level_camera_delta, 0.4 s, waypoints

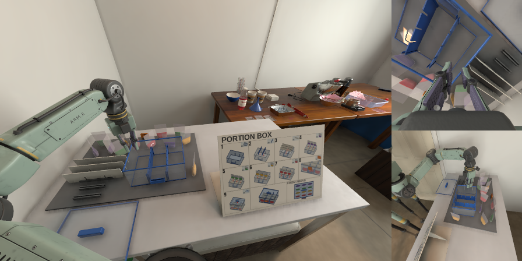R -280 392 409, 0 100 0, -71 0 -70, 20. Base. Camera 542, 0 60 80, 100 0 0

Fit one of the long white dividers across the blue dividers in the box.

R412500505500446501500 B500500500
